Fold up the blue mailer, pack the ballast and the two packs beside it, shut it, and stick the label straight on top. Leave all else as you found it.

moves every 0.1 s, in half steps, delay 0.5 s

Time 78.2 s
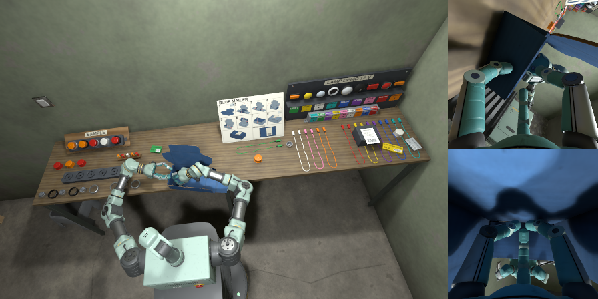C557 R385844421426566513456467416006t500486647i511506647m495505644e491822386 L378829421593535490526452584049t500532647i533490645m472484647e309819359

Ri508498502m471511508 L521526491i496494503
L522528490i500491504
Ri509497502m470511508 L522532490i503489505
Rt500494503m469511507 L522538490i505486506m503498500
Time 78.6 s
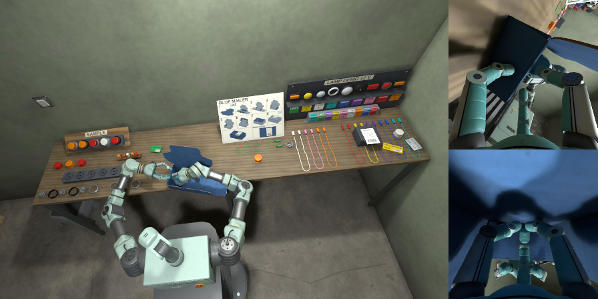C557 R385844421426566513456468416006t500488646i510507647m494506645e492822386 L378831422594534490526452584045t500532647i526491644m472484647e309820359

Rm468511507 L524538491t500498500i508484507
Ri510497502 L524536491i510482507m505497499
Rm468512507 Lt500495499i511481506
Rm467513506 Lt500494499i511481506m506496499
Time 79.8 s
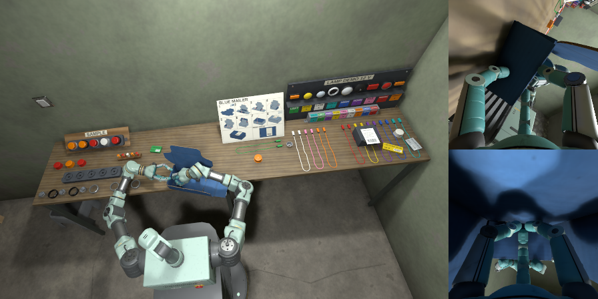C557 R386844420426566514456468416007t500488646i510506646m491505646e492822386 L378834421595531490525449582055t500535647i530477648m469487647e310822359

L522548492i493505499m511493498
Ri512499504m465516507 Lt500489498i492507499
Rm464516507 Li491509499m512492498
Lt500488498i490510499m513492498
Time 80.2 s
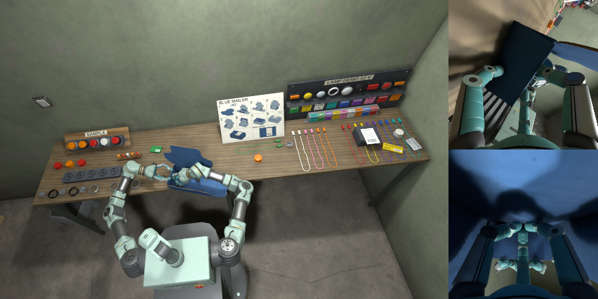C557 R386844420426566514456468416007t500488646i510506646m491505646e492822386 L378834422595531490525449582059t500534647i534472649m469486647e310822359

Rt500493502 Lt500487498i489512498
Rm466517506 Li488514497m514491497
Rm466518506 Lt500486497i486516496m515491497
R487512500497498497500i513499504m466518507 Lt500485497i485517496
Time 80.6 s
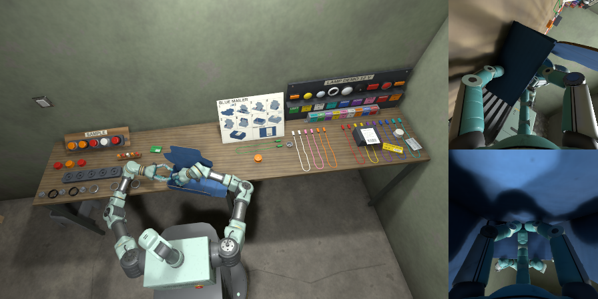C557 R386844420426566514456468416008t500488647i510506646m490505646e492822386 L378834421595530491524448582059t500535647i533473648m469486647e310822359

Rt500494503m467518507 Li485518496m516490497
Rm467518507 Lt500484497i486518496
R487512500i514499504 L521542494491504505500i486517496m517490496
R490510500m467518507 L519530492492504512500t500483496i486515496
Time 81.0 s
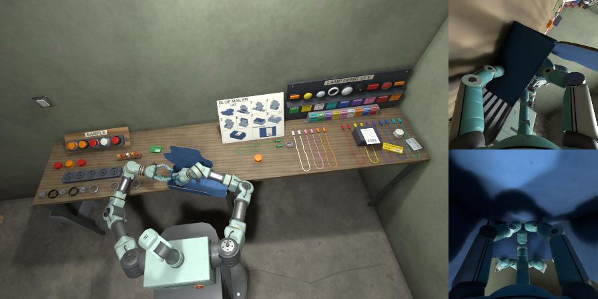C557 R386844420426566514456468416008t500487646i510506646m489505646e492822386 L378834421595530491524448582057t500535647i533476647m469486647e310822359

R494510499m467518507 L518516493493504516500m518490496
R497510500 L515504493493502521500t500483496
R499508496497498497500 L512498490494502518500i488508498m517492495
R498508491497494497500i515497503m468517506 L511500481494498512500i490507498
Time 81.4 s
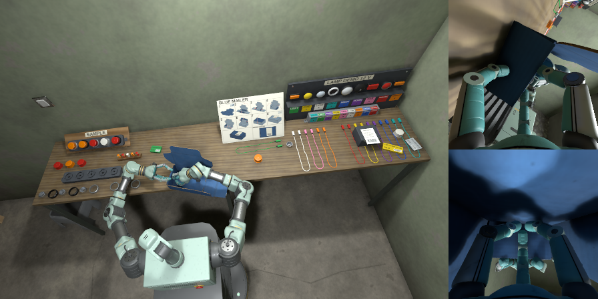C557 R386844420426566513456468416009t500488646i510506647m489505647e492822386 L378834422595530491524449582052t500534647i530485646m470485647e310822359

R497508487499490498500m469516506 L508504475495494507500i491505499
R493508485500486497500 L507508471497490503500t500492497i491502499m514496496
R492508483500484497500i515497503m473514505 L509510470497490500500t500494497i491499499
R492508481500484497500m474514505 L508510468499490498500t500496498i490497500m510497497
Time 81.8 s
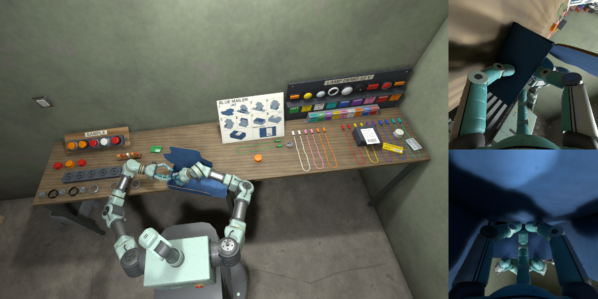C557 R387844420426566513456467416010t500488646i510508647m488508647e493822386 L379832422592539491528452583044t500528646i526492645m473480647e309819359

R492508481499484498500m476514505 L509510470497490497500t500498499i490494500
R493510482499484498500m477513505 L509510470496490498500t500499499i490492500m507498498
R493508482499484498500m478513505 L509510470496490498500t500500499i490491501m506498499
R495508481499484498500i515496503m480513505 L511510468496490498500t500501500i490489501m505499499
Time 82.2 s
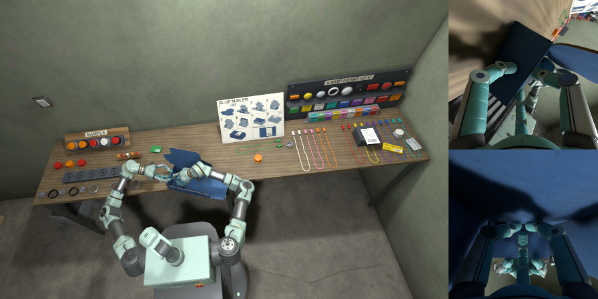C557 R387844419426567508461467414013t500488646i511507646m484508648e493821386 L379832420591542496525454585040t500525645i529496645m479479645e305819355

R495508484499486498500m481512505 L510510471496490498500t500502500i491487501m504499499
Rm482512505 Lt500502500i491485501m503500499
Rm483512505 L512508486t500503501i492484502m502500500
Rm484511505 Lt500503501i492483502m501501500
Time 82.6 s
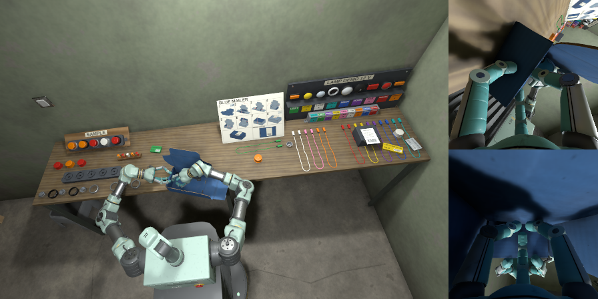C557 R387844416425567502468467411013t500488646i511507646m484508648e493821386 L378832417591542504518453587040t500526645i529497645m479479645e301822350

Ri514496504m485511505 Lt500503501i493483502m500501500
Rm486511505 Li494483501m500501500
Ri514496504m487510505 Lt500502501i494483501m499502500
R496512495t500495502m488510504 L514504492496502498500t500506501i498482501m495500500
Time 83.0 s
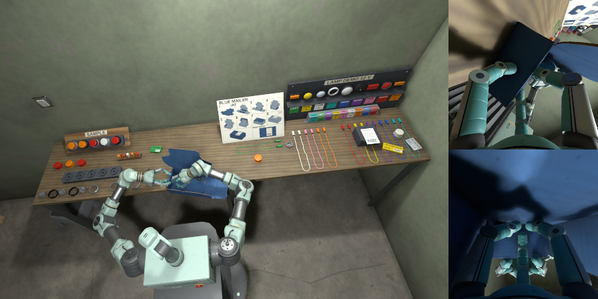C557 R387844414426567498473467410013t500488647i511507646m484508648e493820386 L378832414590542509513453587042t500529645i527493645m478480646e298823346

R500516497m489510504 L510496490497502505500t500507501i499483501m494500500
R505520496i513496503m489509504 L505486491494502512500t500507500i502485501m493500500
R505524496m490509504 L501476492497502518500t500503500i500487500
R505528496t500496502i513495503m492507503 L496470495496500521500t500500499i501496500
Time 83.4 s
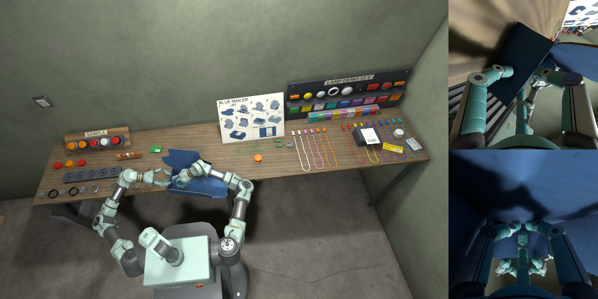C557 R387844414426567497473467410013t500487647i511507647m485508649e493820386 L378832414590542508514453587045t500531646i526485646m476481647e298823346

R502530496t500496502 L492466499498500522500i503506500
R502532496m494506502 L490452498496498521500t500495500i501515500m503502500
R502532496t500495502m496505501 L489422493494494515500t500494499i496516498m507504498
Ri514493503m497504501 L490398488490486510500t500500501i502508500m501500500
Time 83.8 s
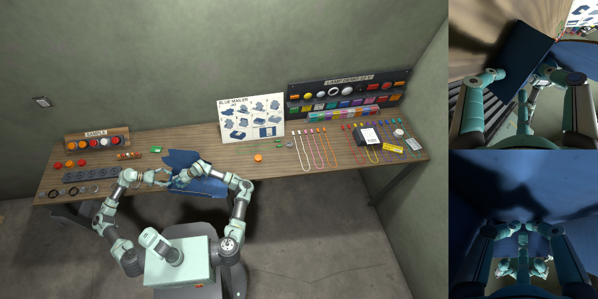C557 R387844414425566498474467409014t500487647i511507647m484509649e493821386 L378831413588547507517456588062t500539647i527468647m469482647e298820348

Rt500495502m498502501 L497400484480474511500t500499500i499504500m502501500
Rm499500500 L503418482472462513500t500488496i487509495m514508495
R502532496i515492502m500499499 L510440484464452516500t500496500i498502500m502501500
Rm501499499 L513452484463448517500t500491498i490506497m510506497
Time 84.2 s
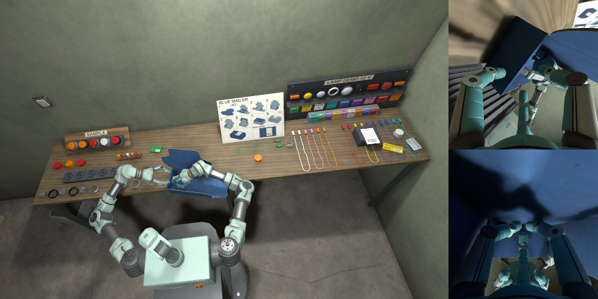C557 R387844415425566498474468409014t500488646i510508647m484511650e493821386 L377823413582557507521459589053t500534646i528480647m471483646e297812350

Rt500494502i516491502m502498498 L516460487463448517500t500504502i506497503m494497503
Rm503497498 L518464488463448517500m495497502
Ri516490503m504496499 L521466491463448517500
Rt500498501i506494501m504497498 L522464492463448517500
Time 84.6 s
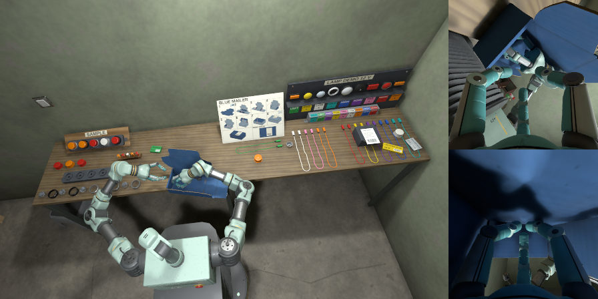C557 R387844415425566498475468409014t500488646i510508647m484511649e493821386 L376809410576564513506473596034t500527644i521487644m479488644e296801351

Rt500504498i496494497m508495495 L523462494463448517500
Rt500508497i490491494m512493493 L526458500468456521500
Rt500506497i491491493m511493493 L529450507481478531500
Rt500503499i493492495m510494494 L535444521494502541500
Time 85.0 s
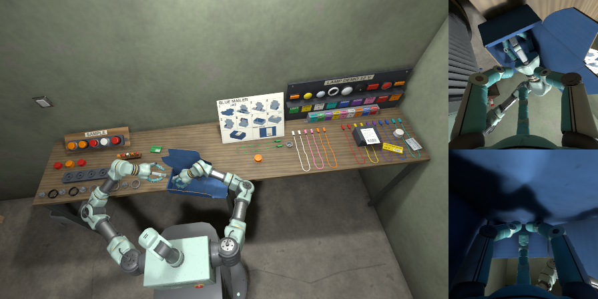C557 R387844415425566498475468409011t500488646i510508646m487508647e493821386 L379803408564575519479493597044t500530646i526485647m474485646e298792353

Rt500502500m509495495 L541436539503522549500
Ri494493496 L549432558509532552500
Ri495493496 L555428579510536554500
Rt500501500m508496495 L557428587509536552500
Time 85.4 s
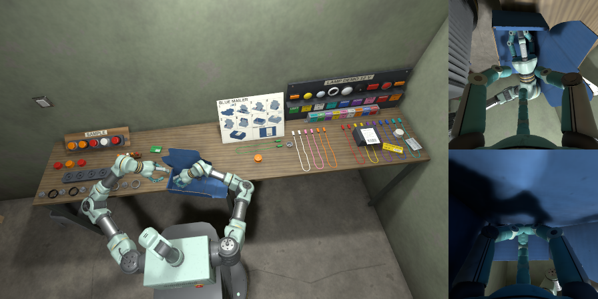C557 R387845415425566498474468409000t500495642i504506643m492504644e493822386 L382797408550585518455507589045t500531646i527485647m474485646e305780359

Ri496494497m507496496 L551436582508530545500
Rt500500501 L542444571508524535500
Ri497494498m506497497 L534452562508520529500
L528460551507516525500
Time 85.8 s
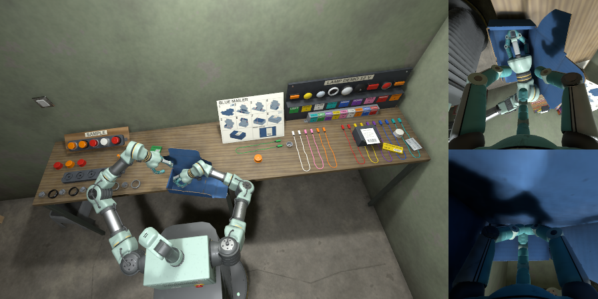C557 R387845415425566498474468409000t500495642i504506643m492504644e493822386 L389787417526595515469494595046t500531646i527485647m474485646e325759366

Rt500499501 L521474532
Ri498495498m505497497 L510486515503506507500
Rt500498502i499495499m504498498
Ri500496499
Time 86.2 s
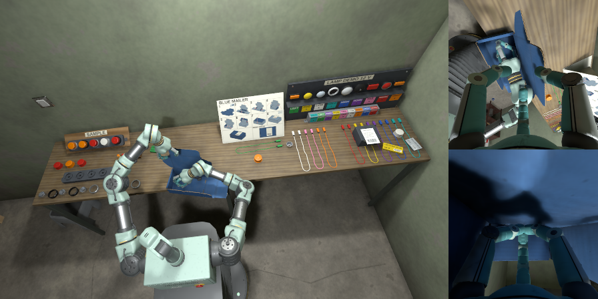C557 R388845415425566498474468409000t500495642i504506643m492504644e493822386 L396778430506599515486486598046t500531646i527485647m474485646e353745368

L497500497
Rm504498498
Rt500497502i501496500m503499499
hold
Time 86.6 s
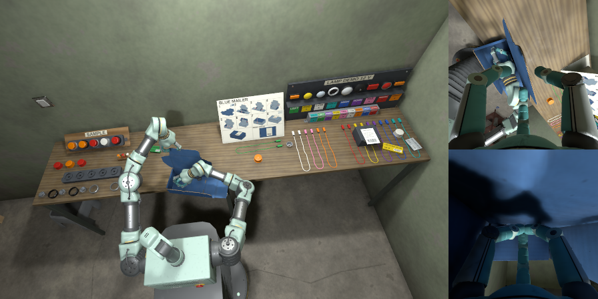C557 R388845415425566498474468409000t500495642i504506644m492504645e493822386 L398774434500599517492483598046t500531646i527485647m474485646e366743368

Ri501497500 L510506502500512500500
Rm503499499 L522512511500528500500
L526524513500538500500
L522536508500540500500
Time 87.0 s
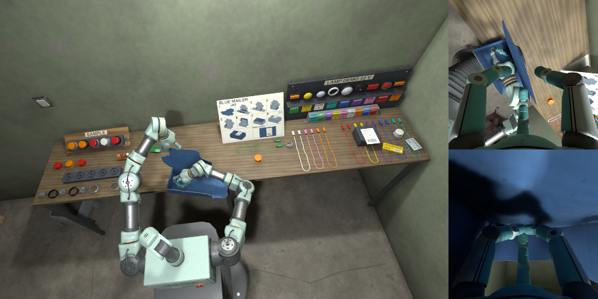C557 R388845415425566498474468409000t500495642i504506644m491505645e493822386 L398774434500598517492483598046t500531646i527485647m474485646e365743368

Rt500496503m502499499 L510554497500528500500
L500568484500516500500
L496556483
Ri502497501
L499510493502500499500
